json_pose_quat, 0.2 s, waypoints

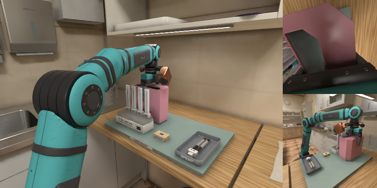R 843 -49 146, -1 0 -100, 91 -42 -1, 100. Camera 20 -277 401, 91 31 -28, 32 -95 -2
{"arm": {"position": [0.843, -0.049, 0.146], "rotation": [0.003, -0.843, -0.538, 0.001], "gripper": 0.100}}

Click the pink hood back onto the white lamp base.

{"arm": {"position": [0.843, -0.050, 0.158], "gripper": 0.090}}
